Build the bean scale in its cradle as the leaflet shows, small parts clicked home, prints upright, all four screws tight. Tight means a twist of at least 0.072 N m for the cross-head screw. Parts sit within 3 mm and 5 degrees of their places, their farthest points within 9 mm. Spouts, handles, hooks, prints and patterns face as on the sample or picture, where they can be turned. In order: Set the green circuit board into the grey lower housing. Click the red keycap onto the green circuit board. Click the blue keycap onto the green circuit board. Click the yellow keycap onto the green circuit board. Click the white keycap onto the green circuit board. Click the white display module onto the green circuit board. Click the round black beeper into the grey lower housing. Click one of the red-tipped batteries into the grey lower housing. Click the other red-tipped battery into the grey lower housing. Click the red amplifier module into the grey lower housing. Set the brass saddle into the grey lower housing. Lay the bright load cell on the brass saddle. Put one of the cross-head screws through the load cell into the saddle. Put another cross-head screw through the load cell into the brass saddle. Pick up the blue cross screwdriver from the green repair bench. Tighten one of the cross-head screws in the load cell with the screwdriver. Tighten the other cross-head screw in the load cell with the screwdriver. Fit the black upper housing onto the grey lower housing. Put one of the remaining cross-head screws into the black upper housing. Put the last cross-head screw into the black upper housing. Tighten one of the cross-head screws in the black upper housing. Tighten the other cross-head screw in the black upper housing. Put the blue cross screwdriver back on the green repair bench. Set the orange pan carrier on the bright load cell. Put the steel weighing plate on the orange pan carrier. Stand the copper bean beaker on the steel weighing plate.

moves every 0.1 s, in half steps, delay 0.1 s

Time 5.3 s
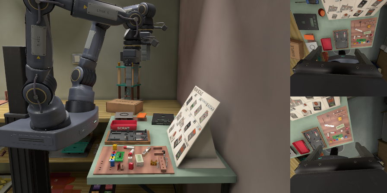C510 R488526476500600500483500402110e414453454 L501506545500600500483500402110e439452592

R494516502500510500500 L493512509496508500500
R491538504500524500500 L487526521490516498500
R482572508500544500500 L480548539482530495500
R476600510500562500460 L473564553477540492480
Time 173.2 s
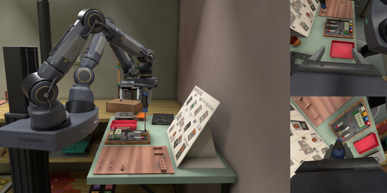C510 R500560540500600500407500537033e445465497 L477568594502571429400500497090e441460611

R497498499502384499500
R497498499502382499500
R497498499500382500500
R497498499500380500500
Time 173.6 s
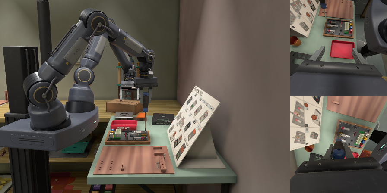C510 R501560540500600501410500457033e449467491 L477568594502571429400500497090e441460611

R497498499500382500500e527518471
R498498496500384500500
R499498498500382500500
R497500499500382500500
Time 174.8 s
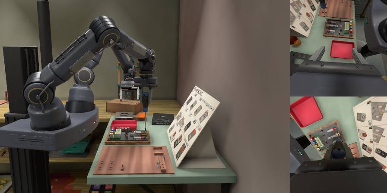C510 R501560540499600499599500483033e461478476 L477568594502571429400500497090e441460611

R497498499500380500500e520528480
R497498497500382500500
R497498499502382499500
R497498499502382499500
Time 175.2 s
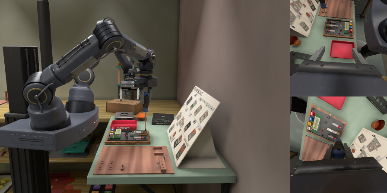C510 R501560540500600499579501562033e465483473 L477568594502571429400500497090e441460611

R497498499500382500500
R497498499500382500500e518530486
R497498499500382500500
R498498496500382500500
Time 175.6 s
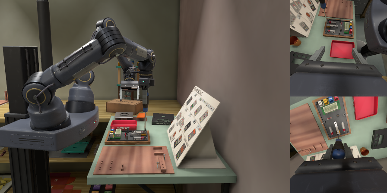C510 R501560540500600500507500600033e468488470 L477568594502571429400500497090e441460611

R497500499500382500500e519538488
R497500499500390500500
R497504499500428500500
R497506499502470499500
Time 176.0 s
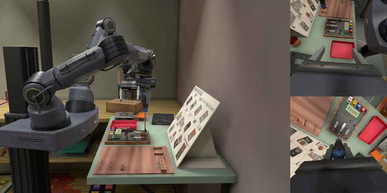C510 R501560540500600500432500573033e471495467 L477568594502571429400500497090e441460611

R497508499
R499508498500500500500
hold
hold
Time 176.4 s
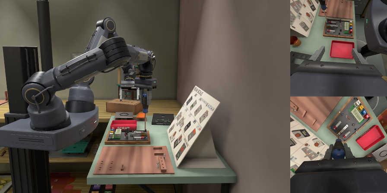C510 R501561540500600500423500564033e472496467 L477568594502571429400500497090e441460611

R497504497
hold
R497504497500508500500
R499504498500546500500e499498503
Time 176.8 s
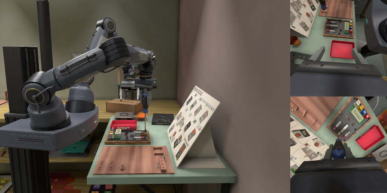C510 R501561540501600500423500564033e472496467 L477568594502571429400500497090e442460611

R497504499500590500500
R497504499500614500500
R497504499500620500500e489478509
R497504497500618500500
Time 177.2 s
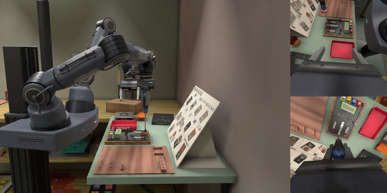C510 R501561540501600500464500593033e471493468 L477568594502571429400500497090e441460611

R497504497500620500500
R497504499500618500500e490478511
R497504499500620500500
R497504499500620500500
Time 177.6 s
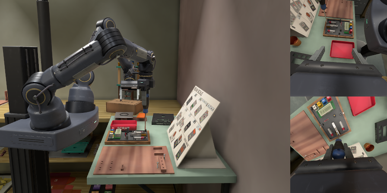C510 R501561540500600499545500589033e468488470 L477568594502571429400500497090e441460611

R497504499502622499500
R497504499502620499500e486480513
R497504499502620499500
R497504499502620499500
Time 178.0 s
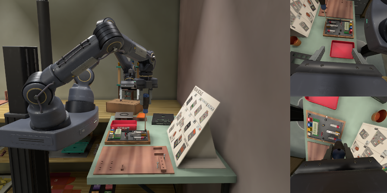C510 R501561540500600499596500526033e465483473 L477568594502571429400500497090e441460611

R497504499502620499500
R498504501502622499500e486480517
R498504501500622500500
R498504501502622499500
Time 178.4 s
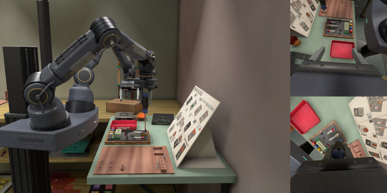C510 R501561540499600499585500447033e461478477 L477568594502571429400500497090e441460611

R497504499501620497500
R497504499501620497500
R497504499502622499500e483484521
R499504498502620499500
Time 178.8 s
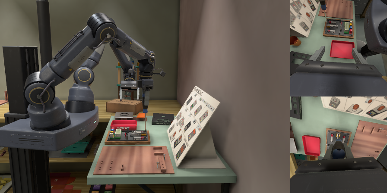C510 R500561540499600500516500401033e457474482 L477568594502571429400500497090e441460611

R499504498501620497500
R497504499499622498500
R497504499499620498500
R499504498500622500500e481488528
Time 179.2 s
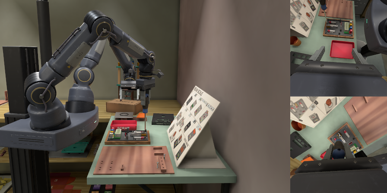C510 R500561540499600500438500421033e453470486 L477568594502571429400500497090e441460611

R499504498500620500500
R499504498499622498500
R497504499499622498500
R497504499499622498500e480492530
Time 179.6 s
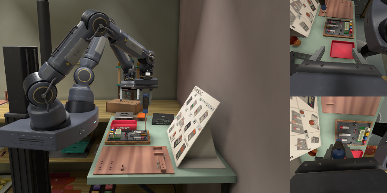C510 R501561540499600500400499494033e449467492 L477568594502571429400500497090e441460611

R497504497499612498500e478494536
R497496497500576500500
R497488497500524500500e483494521
R497488499500460500500e497498499
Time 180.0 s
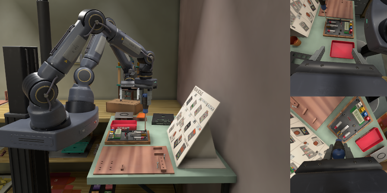C510 R501561540500600500421500561033e445466498 L477568594502571429400500497090e441460611

R497492499500412500500e513502479
R499498498500388500500
R499498498502382499500
R497498499502384499500
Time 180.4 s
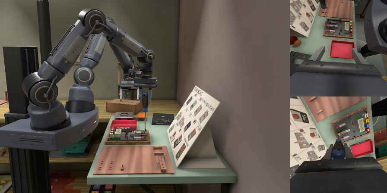C510 R500560540500600500404500527033e446466496 L477568594502571429400500497090e441460611

R497496497500382500500
R497498499500380500500
R497498499500380500500
R497498499500384500500
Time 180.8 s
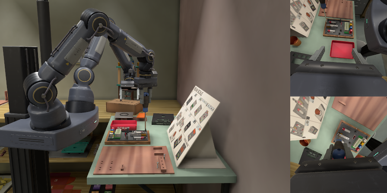C510 R501560540500600500422500438033e450468490 L477568594502571429400500497090e441460611

R497498499500384500500e527520471
R499500498500384500500
R498500496500382500500
R497498497500382500500
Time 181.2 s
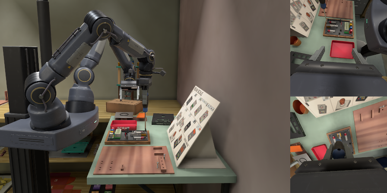C510 R501560540499600500493500400033e455471484 L477568594502571429400500497090e441460611

R497498497500380500500
R499498498500382500500
R499498498500380500500
R497498499500384500500e521526478
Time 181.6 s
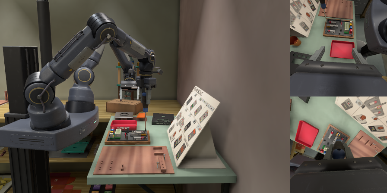C510 R501560540499600500570500429033e458475479 L477568594502571429400500497090e441460611

R497500499500384500500
R497500499500380500500
R497498499500380500500
R497498499500382500500
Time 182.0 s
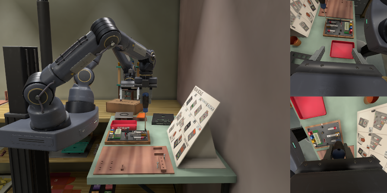C510 R501560540500600499600500504033e462480475 L477568594502571429400500497090e441460611

R497498497500384500500
R497498499502382499500e520528480
R497500499500382500500
R499500498500384500500
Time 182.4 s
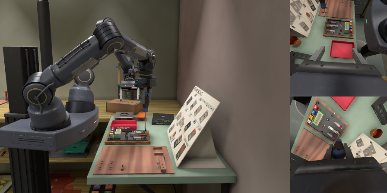C510 R501560540500600499564500577033e466484472 L477568594502571429400500497090e441460611

R497498499500384500500
R497496499502380499500e515528485
R497498497500382500500
R497500497500382500500e520540487
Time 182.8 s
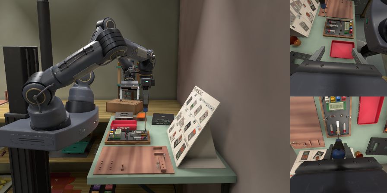C510 R501560540501600500486500599033e469490469 L477568594502571429400500497090e441460611

R497500499500392500500
R497502499500430500500
R497506499500470500500
R497508499500494500500
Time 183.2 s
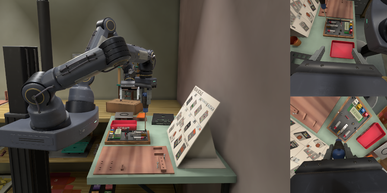C510 R501560540500600500425500566033e472496467 L477568594502571429400500497090e441460611

R499508498
hold
R497504499
hold
hold
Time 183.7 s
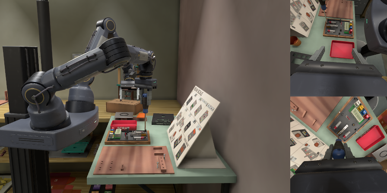C510 R501561540500600500423500564033e472496467 L477568594502571429400500497090e441460611

R498504496502546499500
R498504496502590499500e494488502
R497504499500614500500
R497504499500616500500
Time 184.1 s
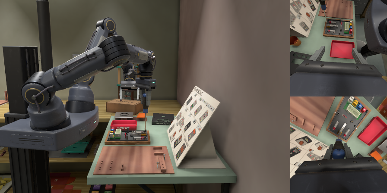C510 R501561540500600500445500584033e471495467 L477568594502571429400500497090e442460611

R497504499500616500500e490478511
R497504499500614500500
R497504499500616500500
R497504499500616500500e488480512
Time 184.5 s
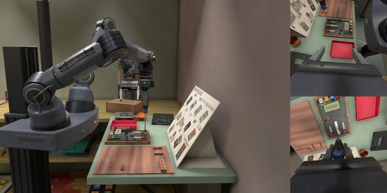C510 R501561540500600499522501597033e469490470 L477568594502571429400500497090e441460611

R497504499500616500500
R497504499502618499500
R497504499502616499500
R497504499501618497500e487478515
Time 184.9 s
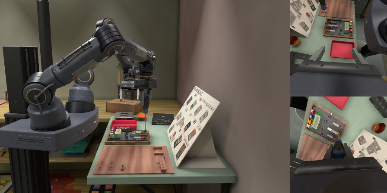C510 R501561540500600499586501551033e466485472 L477568594502571429400500497090e441460611

R498504501500618500500
R497504499502616499500
R497504499501616497500
R497504499501618497500
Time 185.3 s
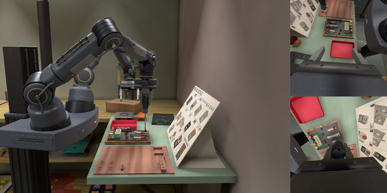C510 R501561540499600499596501472033e463480476 L477568594502571429400500497090e441460611

R498504501502616499500e486484517
R500504500502616499500
R497504499501616497500
R497504499501616497500
